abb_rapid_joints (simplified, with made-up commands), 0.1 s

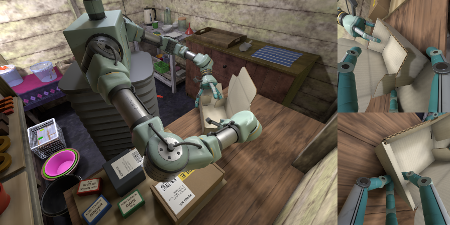R joints 52 63 -66 92 126 -76 14, 472 -303 859, 5 55 -83, 90 33 28, 16, tips 0 -14 143, 21 12 148, -7 -7 143. L joints 58 21 -78 84 118 -50 18, 490 -108 883, -7 -84 -53, -84 34 -43, 142, tips 0 85 145, 73 -42 145, -72 -42 145. Torso joints 396. Base. Camera 203 -729 1435, 6 73 -68, 99 -15 -6
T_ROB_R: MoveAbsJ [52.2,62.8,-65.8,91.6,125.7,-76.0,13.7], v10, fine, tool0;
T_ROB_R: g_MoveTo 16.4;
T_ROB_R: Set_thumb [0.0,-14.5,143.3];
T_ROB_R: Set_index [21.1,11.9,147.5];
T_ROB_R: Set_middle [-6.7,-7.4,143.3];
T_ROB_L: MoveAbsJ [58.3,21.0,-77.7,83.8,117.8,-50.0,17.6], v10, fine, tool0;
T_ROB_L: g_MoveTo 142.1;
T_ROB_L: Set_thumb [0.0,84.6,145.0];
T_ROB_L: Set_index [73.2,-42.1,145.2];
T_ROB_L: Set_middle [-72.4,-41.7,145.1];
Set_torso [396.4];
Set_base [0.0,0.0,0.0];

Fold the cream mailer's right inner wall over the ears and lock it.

T_ROB_R: MoveAbsJ [53.1,62.7,-66.7,93.3,123.3,-76.0,17.2], v80, fine, tool0;
T_ROB_R: g_MoveTo 1.7;
T_ROB_R: Set_thumb [0.0,-7.5,139.8];
T_ROB_R: Set_index [7.1,3.9,140.0];
T_ROB_R: Set_middle [5.3,-10.9,135.8];
T_ROB_L: MoveAbsJ [58.1,20.9,-77.5,83.4,118.9,-50.8,16.8], v20, fine, tool0;
T_ROB_L: Set_thumb [0.0,87.6,143.0];
T_ROB_L: Set_index [76.2,-44.1,143.3];
T_ROB_L: Set_middle [-69.9,-39.3,146.1];
Set_base [0.0,-0.1,0.0];
